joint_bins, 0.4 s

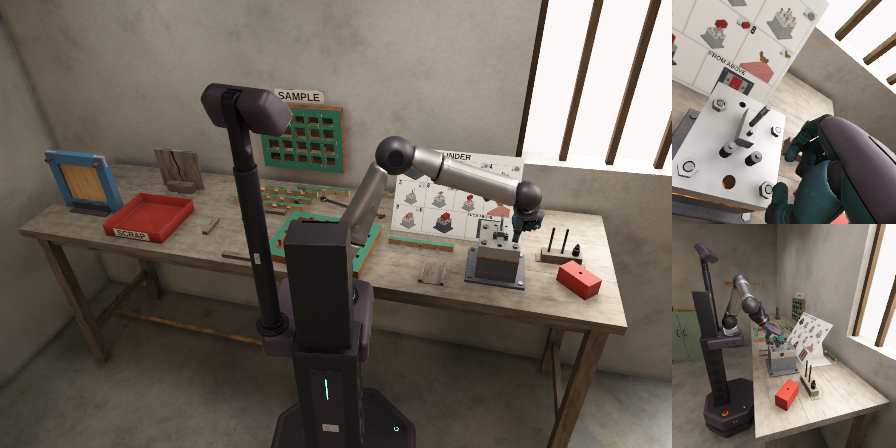R joints 59 33 -31 80 57 63 -84, 261 -528 167, 0 0 -100, 92 -39 0, 14, tips 17 27 106, 17 67 108, 6 43 74, -10 40 63, -22 39 58. Torso joints 594. Base. Camera -972 -184 1055, 81 13 -57, 12 -99 -5

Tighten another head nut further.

144 156 150 72 119 184 89 36 128 128 128 128 128 128 128 128 128 128 128 130 128 128 128 128 128 128 128
